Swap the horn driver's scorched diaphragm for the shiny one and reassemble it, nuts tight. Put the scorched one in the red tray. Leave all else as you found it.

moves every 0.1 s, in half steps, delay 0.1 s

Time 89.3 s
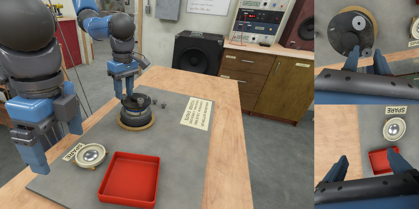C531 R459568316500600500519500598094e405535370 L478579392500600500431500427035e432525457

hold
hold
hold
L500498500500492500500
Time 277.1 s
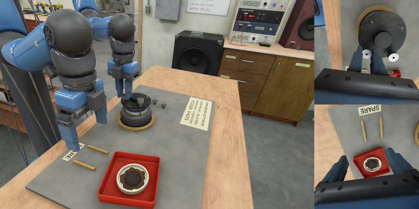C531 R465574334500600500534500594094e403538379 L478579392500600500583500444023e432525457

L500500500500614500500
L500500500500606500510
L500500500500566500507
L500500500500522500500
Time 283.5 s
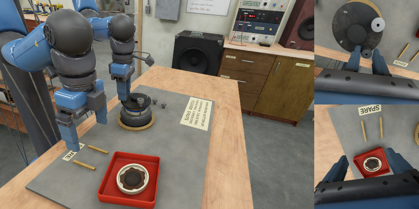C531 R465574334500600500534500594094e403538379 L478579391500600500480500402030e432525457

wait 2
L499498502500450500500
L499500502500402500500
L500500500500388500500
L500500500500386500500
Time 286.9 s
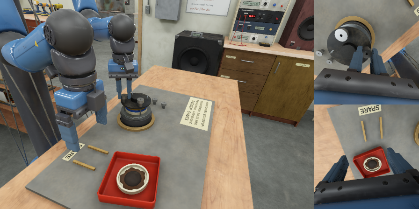C531 R465574334500600500534500594094e403538379 L478579392500600500400500503022e432525457

L500500500500608500500
L500498500500608500500
L500500500500608500500
L500500500500608500500
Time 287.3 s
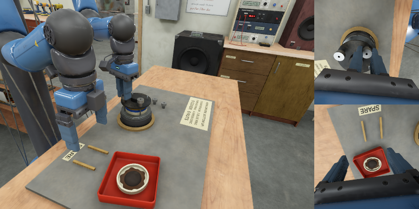C531 R465574334500600500534500594094e403538379 L478579392500600500435500576022e432525457

L499500502500608500500
L499498502500608500500
L499500502500608500500
L499500502500608500500
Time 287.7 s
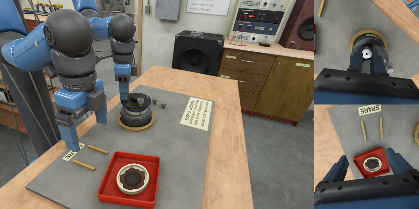C531 R465574334500600500534500594094e403538379 L478579391500600500512500599022e432525457

L499500502500608500500
L499500502500608500500
L499500502500608500500
L499500502500608500500
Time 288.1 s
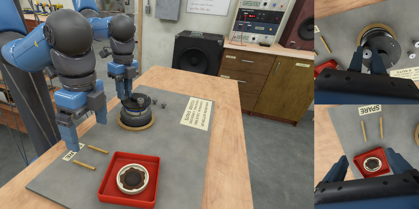C531 R465574334500600500534500594094e403538379 L478579391500600500582500558022e432525457

L499500502500608500500
L499500502500608500500
L501500503500608500500
L501500503500608500500
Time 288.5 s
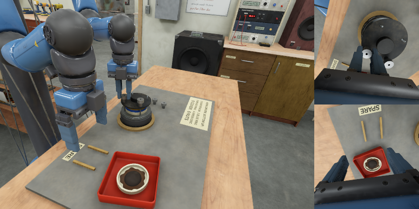C531 R465574334500600500534500594094e403538379 L478579391500600500598500479022e432525457

L501500503500608500500
L501500503500606500500
L501500503500606500500
L501500503500598500500
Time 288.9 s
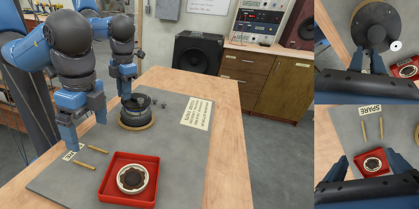C531 R465574334500600500534500594094e403538379 L477579391500600500551500414022e432525457

L502500501500562500500
L502500501500524500500
hold
hold
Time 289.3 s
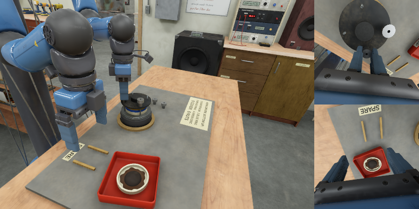C531 R465574334500600500534500594094e403538379 L477579391500600500515500401022e432525457

hold
L502500501500502500512
hold
L502500501500500500500
hold
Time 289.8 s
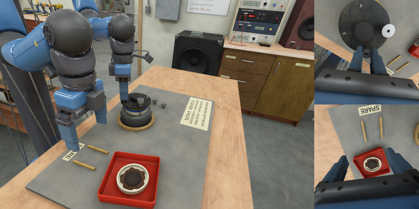C531 R465574334500600500534500594094e403538379 L477579392500600500514500401025e432525457

hold
hold
L497496501
L497488501
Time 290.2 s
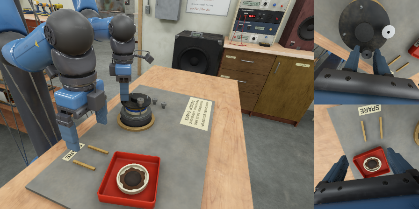C531 R465574334500600500533500594094e403538379 L478579392500600500514500401034e432525457

L501478503500496500500
L511470513500482500500
L523468529500464500503
L540478551500438500500
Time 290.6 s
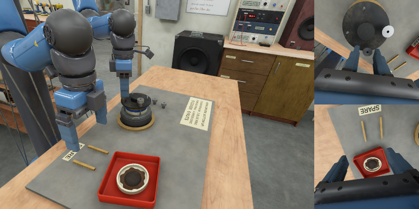C531 R465574334500600500534500594094e403538379 L479574394500600500524500403034e433526458

L554492570500416500500
L559500578500406500500
L559500578500404500500
L559500578500404500500
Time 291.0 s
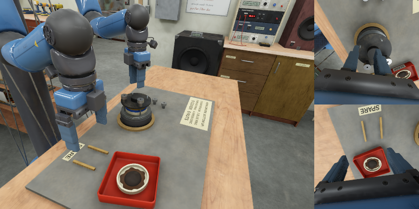C531 R465574334500600500534500594094e403538379 L491572409500600500578500437037e436528466

L556506576500406500500
L551524568502406501500
L545542558502406501500
L533560540501404498500
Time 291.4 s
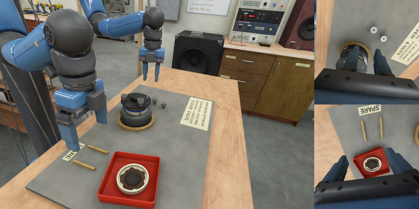C531 R465574334500600500534500594094e403538379 L503576425500600500600500506037e440529473

L518572522501404498500
L506568510500406500500
L501556503500408500500
L498538499501424498500
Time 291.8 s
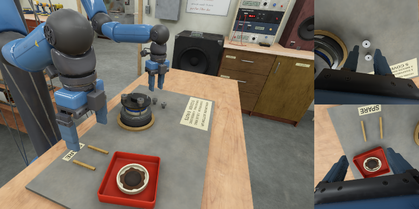C531 R465574334500600500534500594094e403538379 L507591430499600500570500571037e440529474

L499522497499444497500
L500510500498468499500
L500504500500488500500
hold
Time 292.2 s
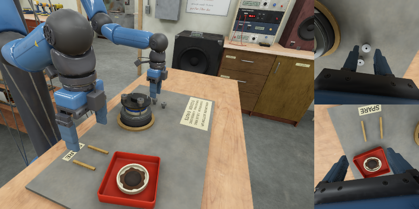C531 R465574334500600500534500594094e403538379 L507595430500600500540500592037e440529474

hold
hold
L500506500
L498514499
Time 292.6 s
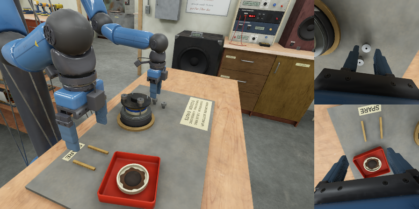C531 R465574334500600500534500594094e403538379 L507596429500600500540500592037e440529474

L498522499
L500526500
L500524500
L500516500
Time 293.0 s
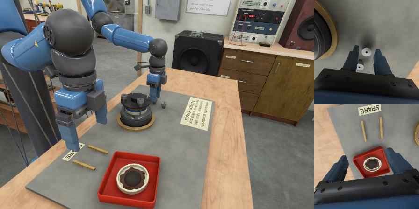C531 R465574334500600500534500594094e403538379 L506601429500600500540500592037e441528473

hold
L499502502
L499500502500500500463
hold
hold
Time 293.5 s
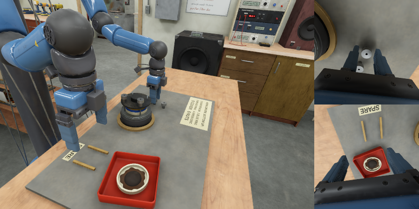C531 R465574334500600500534500594094e403538379 L506602429500600500540500592037e441528473

hold
hold
hold
hold
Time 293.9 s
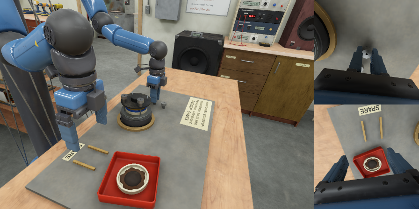C531 R465574334500600500534500594094e403538379 L506602429500600500540500592023e441528473

hold
L498490499
L498476499
L500460500
L500446500500492500500
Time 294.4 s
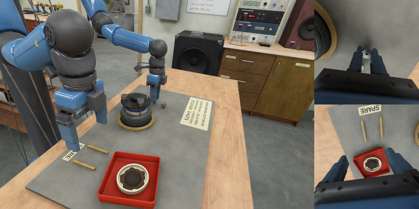C531 R465574334500600500534500594094e403538379 L506599429500600500540500592023e440529474

L500442500499464502500
L498444499499436502500
L499444495500416500500
L496446486500406500500
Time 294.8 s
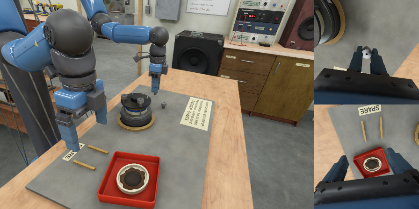C531 R465574334500600500534500594094e403538379 L506586429500600500506500600023e440529474

L494450478500402500500
L492456470500402500500
L488466461499400502500
L486474455499400502500
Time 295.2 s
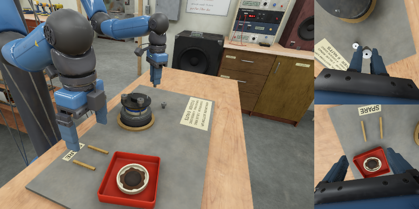C531 R465574334500600500534500594094e403538379 L505576423500600500436500577023e441527470

L487482451500402500500
L484490447500402500500
L484496447500400500500
L486500448500402500500
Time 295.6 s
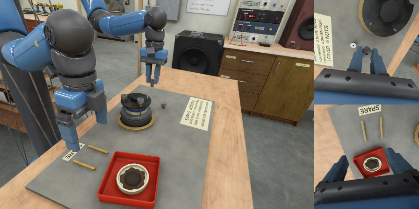C531 R465574334500600500534500594094e403538379 L502572412500600500401500511023e442524463

L486500448498408499500
L485502454498418499500
L491508472498448499500
L496512491500480500500
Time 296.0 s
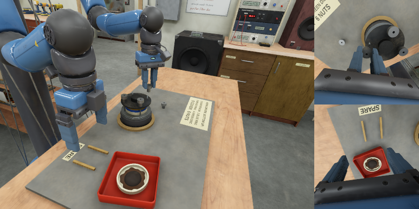C531 R465574334500600500534500594094e403538379 L499573402500600500414500449023e442521458

L500508500
hold
hold
hold
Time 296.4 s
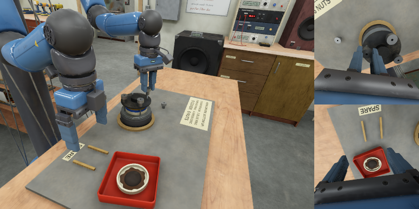C531 R465574334500600500534500594094e403538379 L498575401500600500416500445023e442521458

hold
L500504500
L499508502499498502500
L499508502
L499508502500500500500
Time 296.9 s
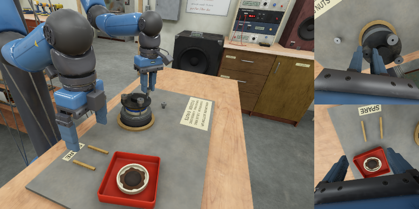C531 R465574334500600500534500594094e403538379 L498576401500600500417500444023e442521458

hold
hold
L500500500
hold
hold
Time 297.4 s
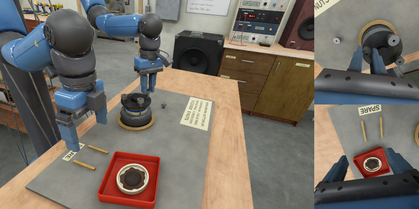C531 R465574334500600500534500594094e403538379 L498577401500600500417500445023e442521458

L500504500
L500510500500508500500
L500508500500550500500
L499502502500594500500
L499502502500612500500
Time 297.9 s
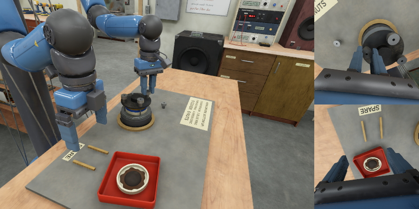C531 R465574334500600500534500594094e403538379 L498578401500600500405500469023e443521458

L500502500500616500500
L500502500500616500500
L500502500498616499500
L500502500498618499500
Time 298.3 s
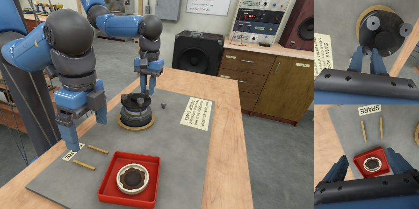C531 R465574334500600500534500594094e403538379 L498578401500600500416500554023e443521458

L500502500500618500500
L500502500498616499500
L500502500498616499500
L500502500500616500500
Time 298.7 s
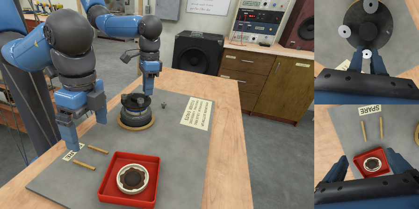C531 R465574334500600500534500594094e403538379 L498578401500600500490500599023e442521458

L500500500500616500500
L500500500500616500500
L500500500500616500500
L500500500500616500500
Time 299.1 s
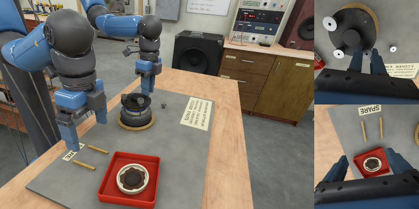C531 R465574334500600500534500594094e403538379 L498578401500600500571500570023e442521458

L500500500500616500500
L500500500500616500500
L500500500500616500500
L500500500500616500500
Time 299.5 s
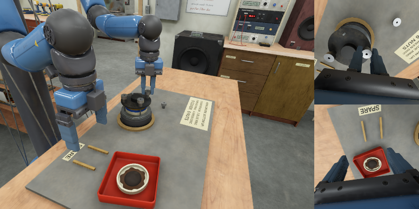C531 R465574334500600500534500594094e403538379 L498578401500600500599500489023e442521458

L500500500500616500500
L500500500500616500500
L500500500500608500510
L500500500500566500507
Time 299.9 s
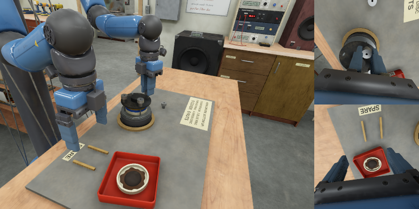C531 R465574334500600500534500594094e403538379 L498578401500600500554500416023e442521458

L500500500500522500500
L500500500500504500500
hold
hold
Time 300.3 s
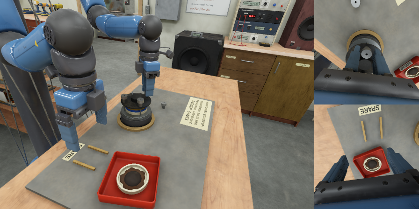C531 R465574334500600500534500594094e403538379 L498578401500600500536500407030e442521458

hold
hold
L499498502500450500500
L499498502500400500500
L500500500500386500500
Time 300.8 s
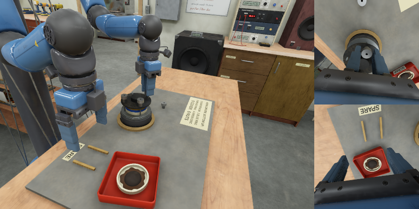C531 R465574334500600500534500594094e403538379 L498578401500600500568500427030e442521458

L500500500500386500500
L500500500500384500500
L498500499500382500500
L498498499500384500500
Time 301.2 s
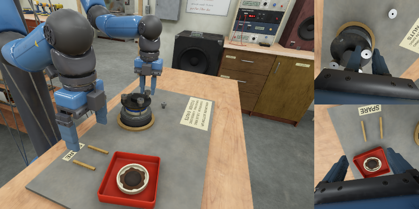C531 R465574334500600500534500594094e403538379 L498578401500600500600500508030e442521458

L500498500500384500500
L499500502500384500500
L499500502500384500500
L500500500499384502500
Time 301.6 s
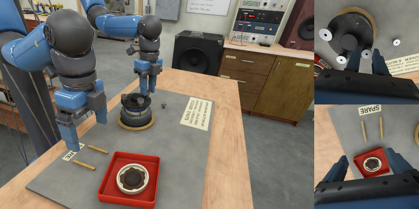C531 R465574334500600500534500594094e403538379 L498578401500600500557500582030e442521458

L500500500500384500500
L500500500500384500500
L500498500498384499500
L500498500500384500500
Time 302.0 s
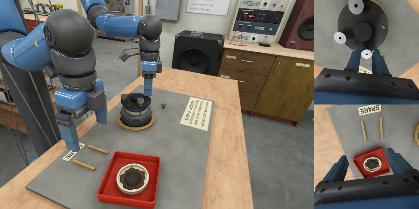C531 R465574334500600500534500594094e403538379 L498578401500600500471500596030e442521458

L499500502500384500500
L500500500500384500500
L500500500500384500500
L500498500500384500500
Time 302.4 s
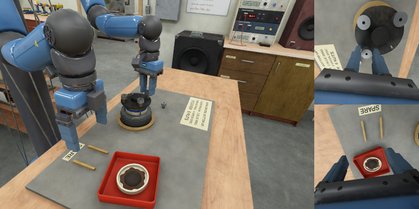C531 R465574334500600500534500594094e403538379 L498578401500600500407500538030e442521458

L499500502500384500500
L500500500500384500500
L500498500500392500470
L500498500498434499500
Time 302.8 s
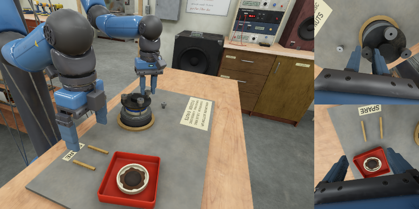C531 R465574334500600500534500594094e403538379 L498578401500600500412500453030e442521458

L499500502500478500500
L499500502500496500500
L499500502500508500500
L499500502500550500500
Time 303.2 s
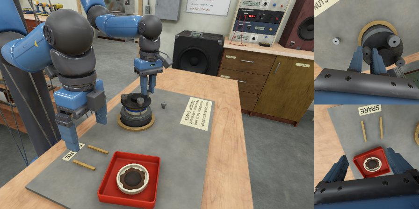C531 R465574334500600500534500594094e403538379 L498578401500600500415500447022e442521458

L499500502500594500500
L499500502500612500500
L499500502500616500500
L499500502500616500500
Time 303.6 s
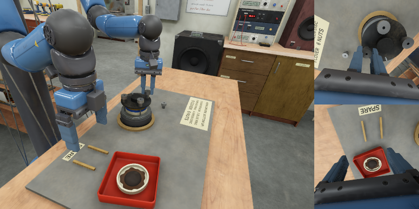C531 R465574334500600500534500594094e403538379 L498578401500600500403500523022e442521458

L499500502500616500500
L499500502500616500500
L500500500500616500500
L500500500500616500500
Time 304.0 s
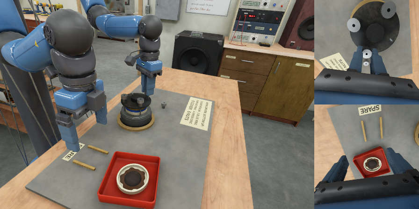C531 R465574334500600500534500594094e403538379 L498578401500600500457500590022e442521458

L499500502498616499500
L499500502498616499500
L500500500500616500500
L500500500498616499500
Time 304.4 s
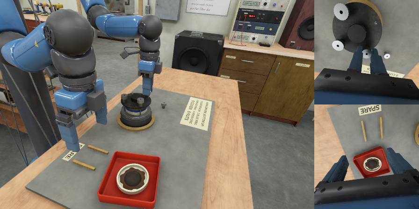C531 R465574334500600500534500594094e403538379 L498578401500600500544500590022e442521458

L500500500498616499500
L500500500500616500500
L500500500500616500500
L500500500500616500500
